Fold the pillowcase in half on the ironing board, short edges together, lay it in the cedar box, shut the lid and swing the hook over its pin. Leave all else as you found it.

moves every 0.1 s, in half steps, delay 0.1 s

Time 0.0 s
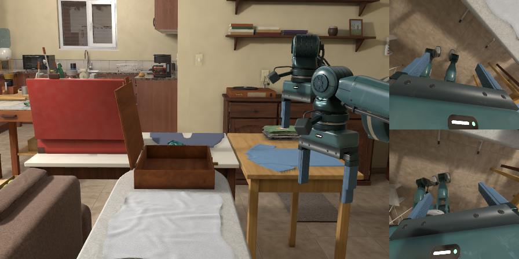C511 R570552507499600500456500590110e593514577 L567570441500600500455500589110e611528381

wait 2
R496500502497502500500
R490500502496502502500
R483500504493504502500e505514507
R476500505490506502500e506520511
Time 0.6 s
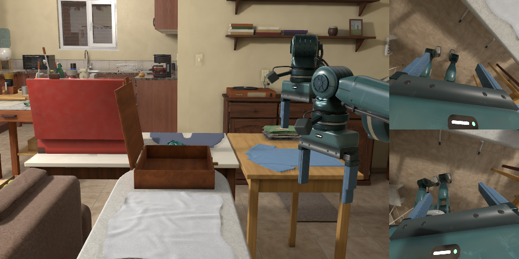C511 R568552507498600497457502590110e593516578 L567570441500600500455500589110e611528381

R472502507486508503500e506530511
R466504507483508504500e505540513
R461506505482508502500e502546513
R456508503480508504500e499546507
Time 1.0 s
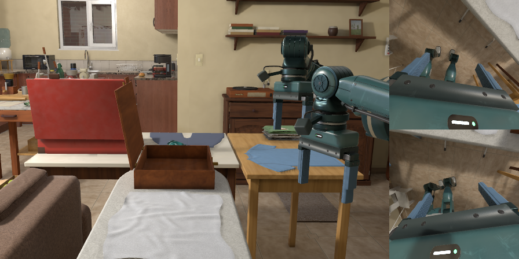C511 R563553508496599488462510592110e594522580 L567570441500600500455500589110e611528381

R453510501480506504500e495554506
R449514497480504504500e486560498
R446518491480502504500e480562492 Le501500501
R447520481480500504500e475560486
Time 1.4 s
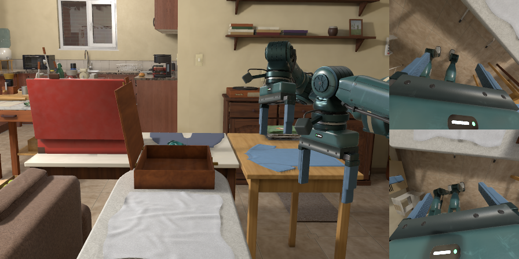C511 R552555509493596473466523591110e593534581 L567570441500600500455500589110e611528381

R445520469482498505500e468556479
R444522460485496505500e460550469
R445520450488492508500e453548457
R449518440490488508500e450536451
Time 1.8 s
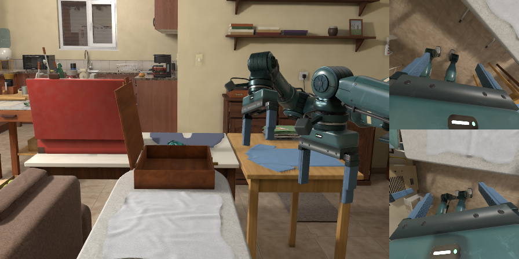C511 R540560503491591460463535586110e585547576 L567570441500600500455500589110e611528381

R451514429493486510500e447524446
R455508421496486513500e446512443
R459502420501484514500e448504439
R465496420503484514500e450494439
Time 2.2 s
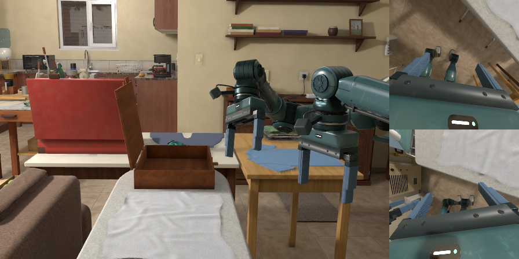C511 R529563487490588454452536580110e574553564 L567570441500600500455500589110e611528381

R469492421506484517500e455484440
R472488423508484521500e461480442
R475484429509484519500e465472444
R480482439511486518500e471468449
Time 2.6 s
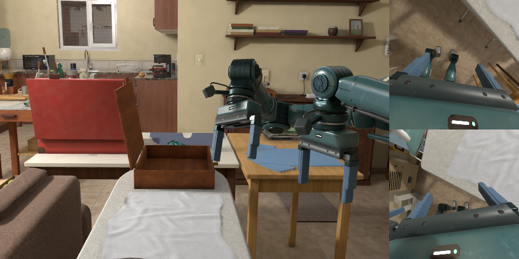C511 R522562470484589457438525575110e563550550 L567570441500600500455500589110e611527381

R483480447509488519500e477468454
R486482452509490519500e483470463
R488482459509492517500e486470465
R490484469508494512500e490476475
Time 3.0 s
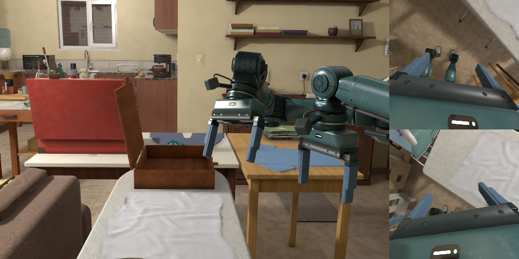C511 R518558457476590463429510569110e557543539 L567570441500600500455500589110e611528381

R492488479505496510500e493482480
R495492487505498507500
hold
R500500497
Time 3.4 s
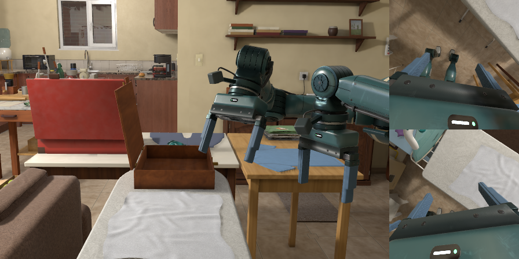C511 R516555452470589466426501567110e556538534 L567570441500600500455500589110e611528381

hold
hold
hold
B501499499
B503496496
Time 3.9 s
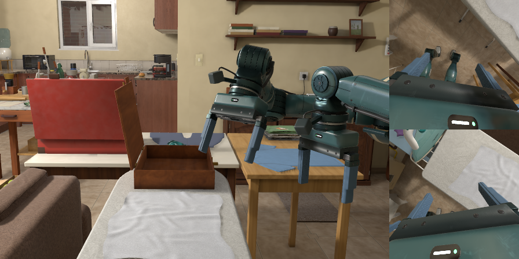C511 R516555452470589466426500567110e556538533 L567570441500600500455500590110e611528381

R499500501 B506492492
B509487488
B512482484
B515478480
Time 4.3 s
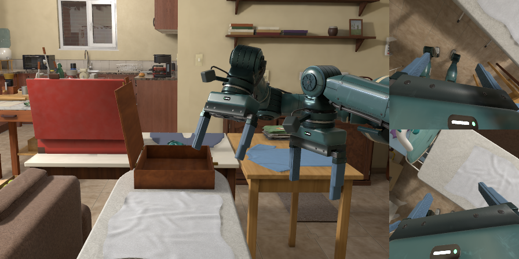C511 R510555460468589468429500570110e552538541 L560570448500600500459500591110e602528386

B518474477
B521471474
B522468471
B523466468
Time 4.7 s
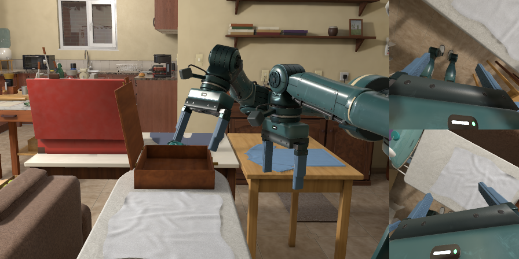C511 R498555478466589470433500575110e547538552 L548570462500600500465500594110e588528395

B524464467
B525463466
B525463466
B526463466
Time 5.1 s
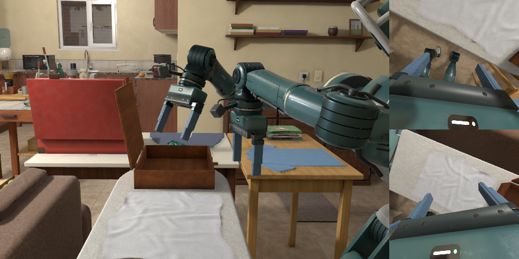C511 R483555505463589473441500581110e540538574 L531570484500600500475500597110e564528414

B525464467
B524465468
B522467470
B521470472
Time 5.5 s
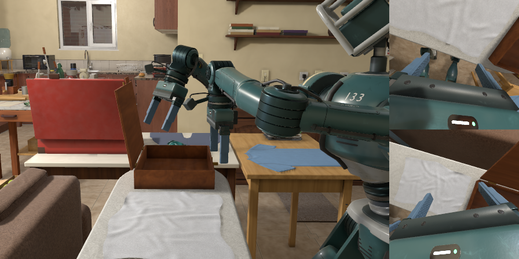C511 R470555537461589478451500587110e533538602 L515570510500600499486501599110e538528440

B519473475
B516476478
B514480482
B511485486
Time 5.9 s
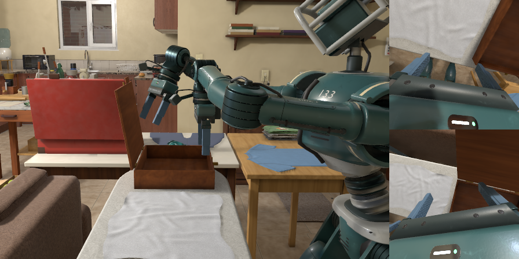C511 R464555557459589480457500590110e532538617 L507570528500600499493501600110e524528455

B508489490
B505494494
hold
hold
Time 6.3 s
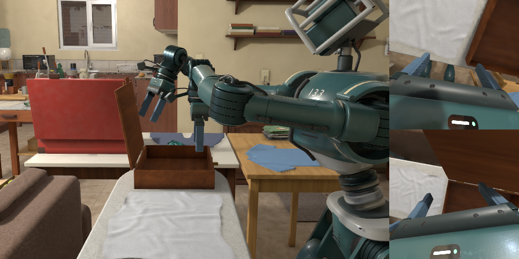C511 R462555563459589481459500591110e531538622 L504570533500600499495501600110e521528460

hold
hold
hold
hold
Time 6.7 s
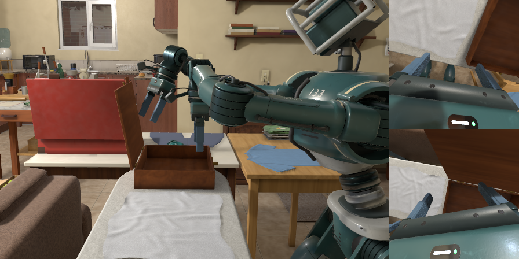C511 R462555563459589481459500591110e531538622 L505570532500600500495500600110e521528460

R497516476500504500460 L502510486500502503460
R493532451500508500460 L507522471500502506460
R490544431500510500460 L508530459499502507460
R489550423500510500460 L509534454500502508460
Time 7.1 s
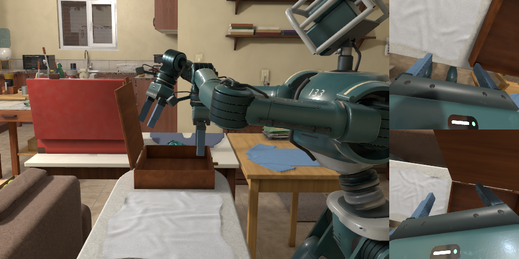C511 R461560555458589483463500593094e529539619 L506573528497600500496500600095e521529456

R489552420500510500460 L509536454500504508460
R488552418500512500460 L509536451500504508460
R489552420500512500460 L511534453500504508460
R489550420500512500463 L511534453499504507463
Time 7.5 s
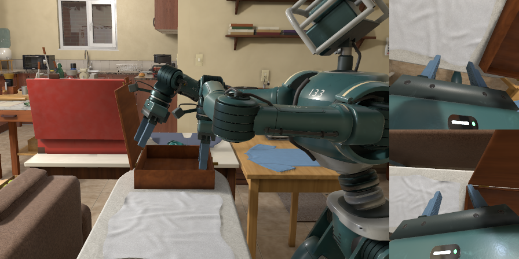C511 R458571537457589487471500596058e522543606 L508581518490599500499499600059e522533444

R489550420499512501500 L511532453499502510500
R489552417499510501500 L509532451499502510500
R491552418501510501500 L511534453500504508500
R489552420501512501500 L509534454500504508500
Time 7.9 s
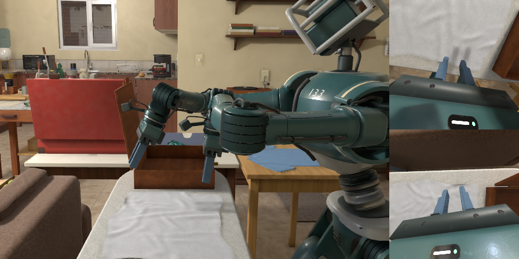C511 R456583519456589491479500598026e517547591 L510589507483598501501500600027e524536433

R488552418499512501500 L511536453499504507500
R489550420499512501500 L511536453499502507500
R491548424500510500500 L509536454500502508500
R490542431500510500500 L509534460500504508500
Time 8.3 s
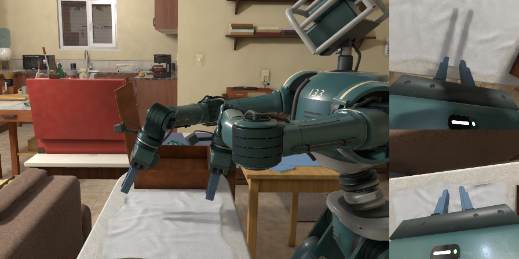C511 R454595501455589495488500599026e515550571 L512597497476597501504500600027e529540422

R492532449499508501500 L506526470
R496520466499504501500 L503516481500500503500
R497510486
L501502499499500501500
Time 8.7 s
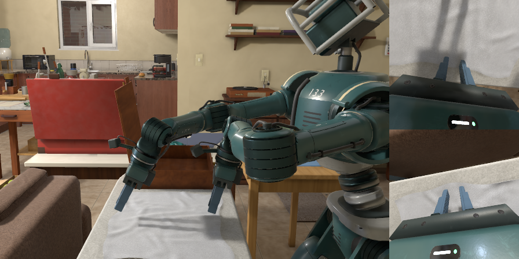C511 R452601491455589497493500600026e517552556 L514602491473596502505500600027e534543415

hold
hold
R503502500 L499502499
R507518498 L500516497
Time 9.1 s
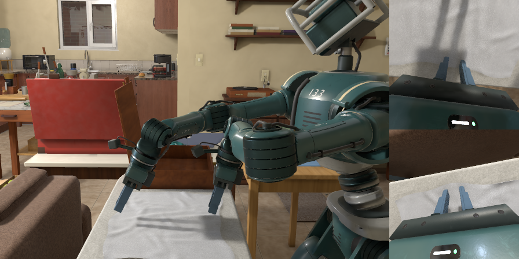C511 R452601491455589497493500600026e517552556 L514602491472596501505500600027e534543415

R511534499500502500500 L503534497500502500500
R508538500 L503538497
R503532500 L501532496
R503520500 L501520499
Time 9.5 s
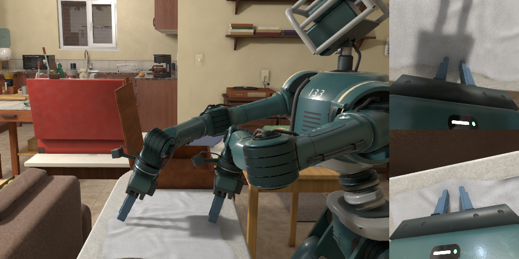C511 R454608491455589497494500600026e518555556 L514608490472596502506500600027e534546415

R503514500 L501514499
hold
R500512500 L500510500
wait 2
R503512500500500500490 L500510500500500494490
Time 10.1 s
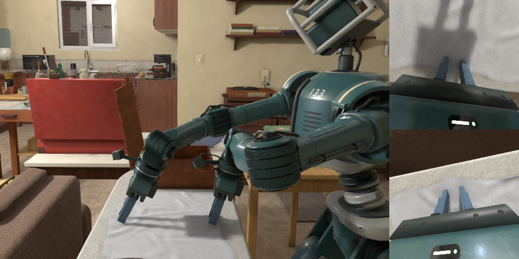C511 R454608491454589497494500600026e518556556 L514609490472596502506500600027e535547414

R503510500500500503490 L500510500500500492490
R503512500499500504490 L501510499498500493490
R500512500499500504492 L501510499498500493491
R500512500500500503492 L500510497500500492493
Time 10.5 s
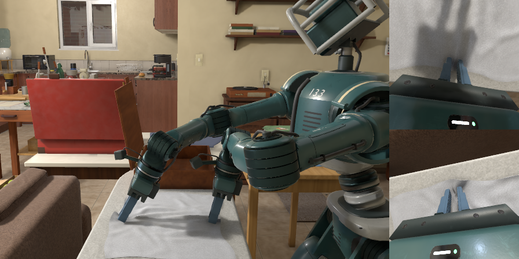C511 R454608491451587497494500600016e518556557 L514609491475597502506500600015e534547415

R500512500500500503500 L500510497500500492500
R500512500500500503495 L500510497500500494495
hold
L500510497499500499500
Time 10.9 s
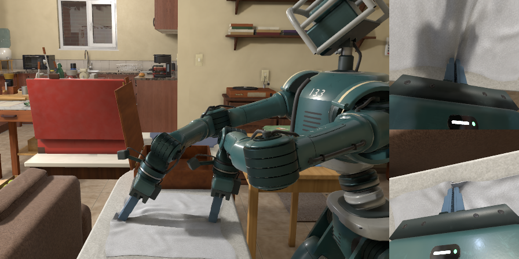C511 R454608491447585497494500600002e518557559 L514609490479598502506499600002e534547415

hold
R499506499500500497500 L500504497
R500480494494498497500 L500478494501500499500
R501446487489496498500 L499444489504500498500
R502414483484494499500 L501414484507500498500
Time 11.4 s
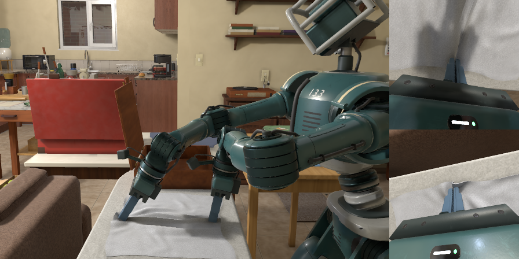C511 R454607490448585495493502600002e518556559 L514607490480598502506499600002e535546414

R503402479484492499500 L501402482507498498500
R502400477483492498500 L499400480507498498500
R503402473483494498500 L502402477507500498500
R503404467484494499500e500468492 L503404473507500498500
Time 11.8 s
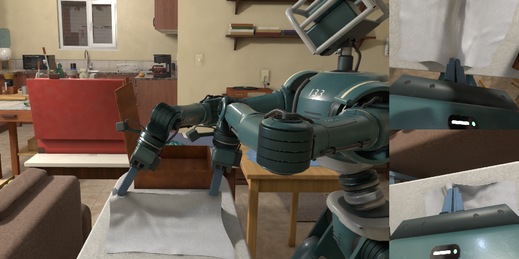C511 R455586486450584482488514598002e516548562 L514587486481598507505494600002e539536408

R501406463484494499500 L501406469507500498500
R501406460484494499500 L500406467506498500500
R501418466484494499500 L500418470506498500500e529464480
R501468484491496498500 L499470489e514484491
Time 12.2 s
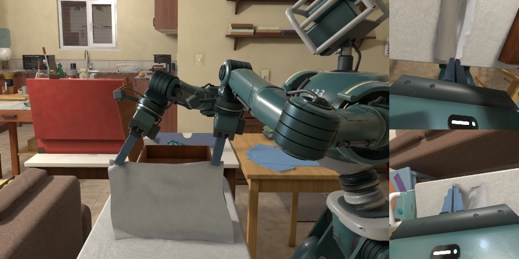C511 R455562477452582468484528595002e516537558 L514563478481597512504488599002e547526401

R499526507498498496500 L499528510497500503500
R497562527504500496500 L497562530494498503500
R496572545510500495500 L496570545494498503500
R498570555511502494500 L498570555493498505500
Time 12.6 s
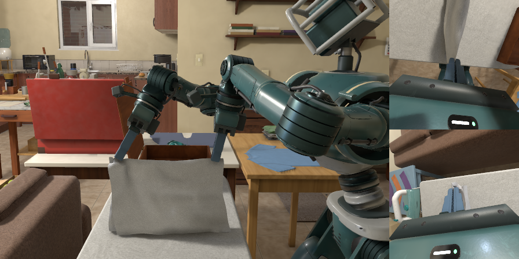C511 R455567479454582467483529594002e515540560 L514567480480597511504490599002e545528403

R499568564511502494500 L499568564493500505500
R498566568513502495500 L498564568493500505500
R498562571513502495500e504534547 L496562570493500505500
R499558569511502494500 L498558568493498505500
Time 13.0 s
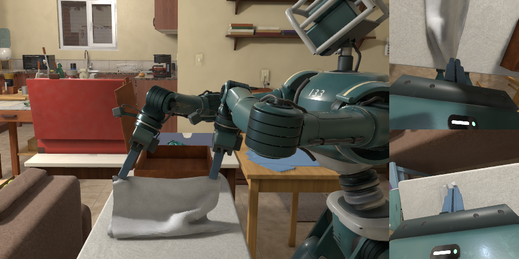C511 R455582492457587475485521597002e515547570 L513582494477597505503495600002e533533416

R498556568511502494500 L499556567493498505500
R498554568513502495500 L499554567495500506500
R497550565513502495500 L497550565496500504500
R499548564513502495500 L497548565494500503500
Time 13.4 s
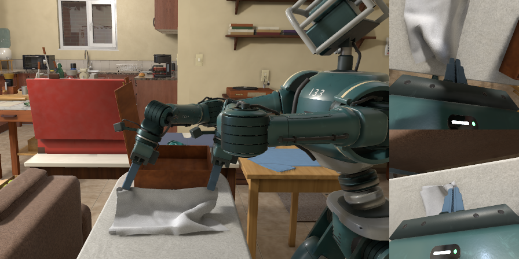C511 R454594508460590483488513598002e516553580 L513595509473596500503501600002e524538434

R499546564511502497500 L499544564493500505500
R498540558510502495500 L498540558494498503500
R498532547508502497500 L498532547496498504500
R498518526507502498500 L500518524
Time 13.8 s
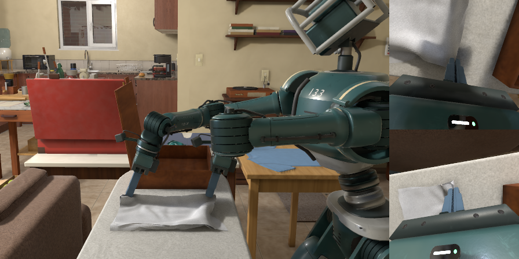C511 R454604522463593492489505599002e518556587 L513605523471596495502506600002e520543451

L500504508500502500500
R500500500 L500500500
R500500500
R500500500500500500530 L500500500500500500530
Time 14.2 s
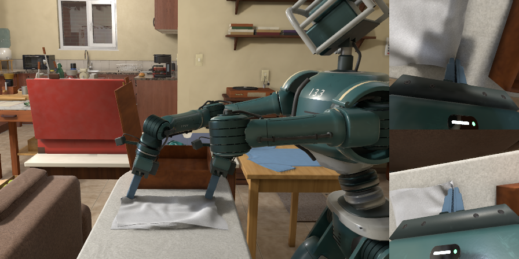C511 R454607525464593495490502599002e518556588 L513607527470595494502507600002e520544455

hold
hold
hold
hold
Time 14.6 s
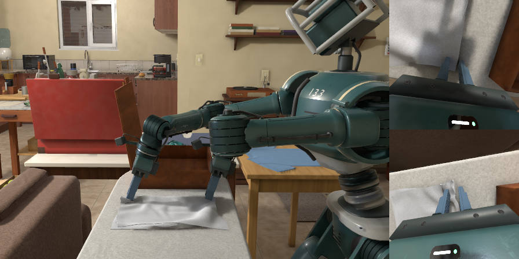C511 R454607525464593495490502599026e518556588 L513607527470595494502507600026e520544455

hold
R500498500 L500498500
R500486500 L500486500
R500474500 L500474500
R500476500 L500476500
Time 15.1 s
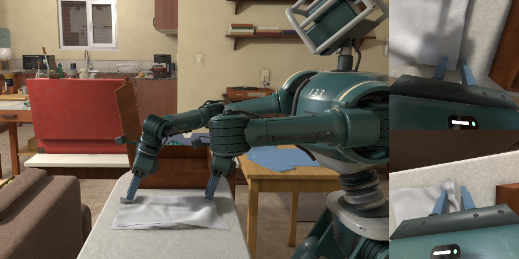C511 R454604525464593495490502599032e518555588 L513605527470595494502507600032e520542455

R500486500 L501486499
L500494500
R500498500
hold
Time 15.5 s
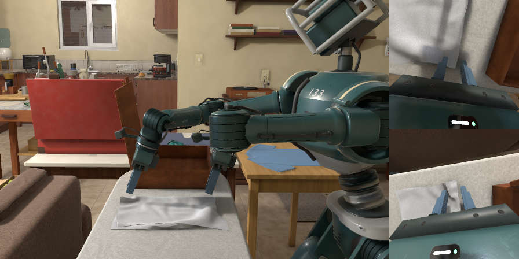C511 R454602525464593495490502599032e517554588 L513602526470595494502507600032e520541455

hold
R500510497 L500514500
R500522492 L499528501
R501530493 L499530501
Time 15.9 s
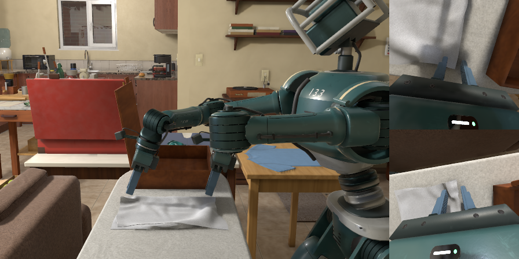C511 R454603524464593495490502599032e517554588 L513604527470595494502507600032e520542455

R500532497 L501526501
R500520500 L501516501
R500506500
hold
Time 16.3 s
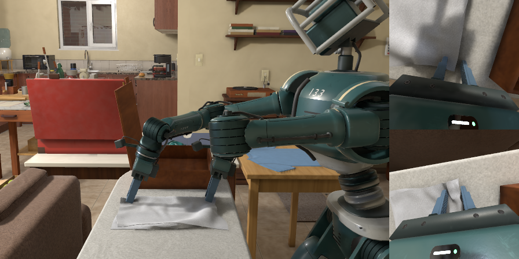C511 R454608524464593495490502599032e518557587 L513608527470595494502507600032e520544456

hold
R500500500497500503468 L500504500500500497468
R500500500497500506500 L500504500500500494500
R500500503500500506500 L500504500498498493500
R500500500500500506500 L499504499498498493500
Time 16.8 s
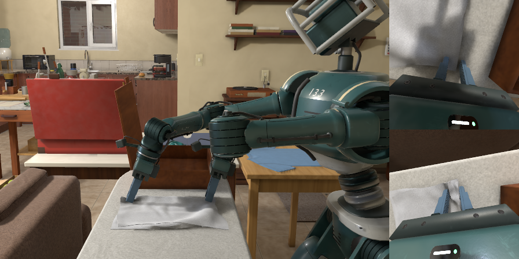C511 R454608524461592494490503599016e518557589 L513609527472596494502507600018e520545456

R500500500499500507500 L500504500501500493500
R500502500499500507500 L500504500501500493500
hold
hold
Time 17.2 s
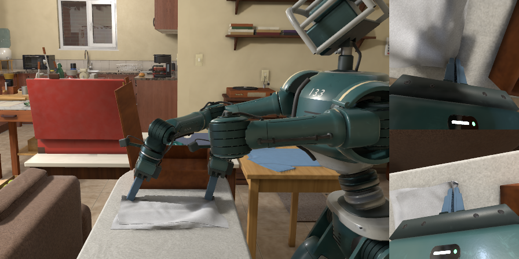C511 R454608524457590493490502599003e519558590 L512608527477597494502507600003e520545455

hold
R498472493497506500500 L501474487501504499500
R499442483494510500500e492482488 L502442472501508499500
R502420474493512499500e491474483 L501418463501510501500
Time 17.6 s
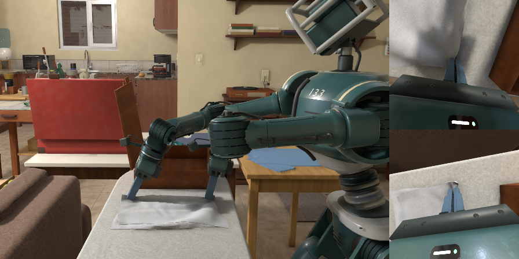C511 R454606523457590493492503600003e518557590 L512606526477597494503506600003e520544454

R502410474492514500500 L502408462503510503500
R503406481492514500500 L503404464503510500500
R505404491492516500500 L504402469503512500500
R509404508492516500500 L508404480501512501500
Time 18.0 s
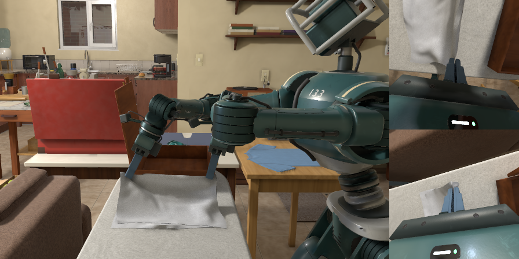C511 R454587518456589492502510600003e516549586 L513587518476597499510504599003e522533443

R514406526492516500500 L507406490501512501500
R518410543492516500500 L508408500503512500500
R518416552492514500500e507474536 L510414507504510501500
R520418556492514500500 L512416511503510503500
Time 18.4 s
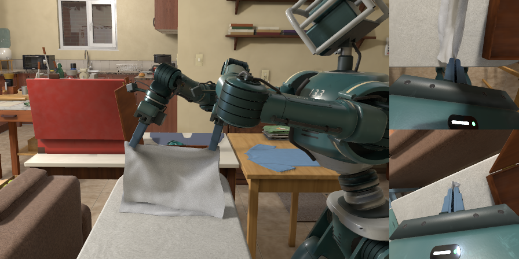C511 R457565523454589492514517598003e516540590 L514566515475597503520502598003e524523439

R523420561492516500500 L512420514501512501500e513446509
R527430568490518499500 L511430518503514503500e517444508
R532442575487522499500e527472562 L510440525506516503500e513458509
R538460583487526499500e538472578 L509460532506518503500
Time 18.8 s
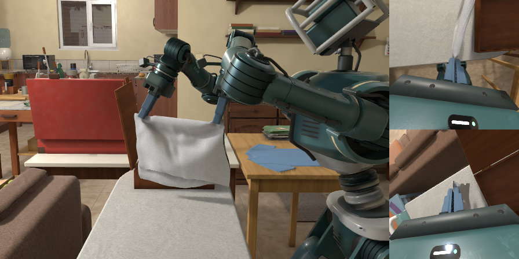C511 R463548537453588491526524594003e519535600 L517548518473596507528500596003e527512440

R542476590486526501500 L507476536506520503500
R545488590484528499500 L507486539506522503500
R547494591483530498500 L508490542506522503500
R547494591484530499500 L506494541506522503500
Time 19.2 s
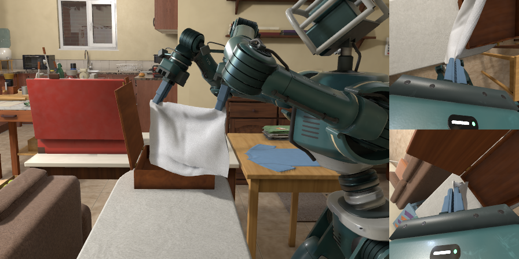C511 R472541556451586490543534583003e529533618 L519541526474595516543497590003e527509444

R547496591484528499500 L506494541506522503500
R548496590482528499500 L506494544506522503500
R549496588482528499500 L508496545507520504500
R552498588484530499500 L505498548506522505500
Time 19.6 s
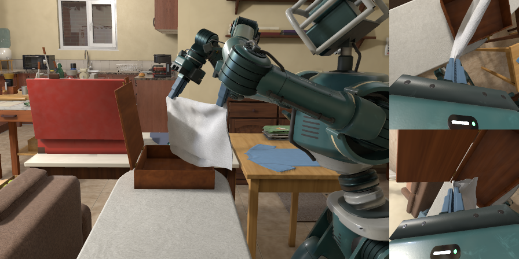C511 R482540576448585490560544567003e544536634 L520540535475594524557494582002e526510450

R555500585484530499500 L502498548504522504500
R559500584482530499500 L501500552506522503500
R560502579482530499500 L498502555507522504500
R562504578482530499500 L498502555507522504500
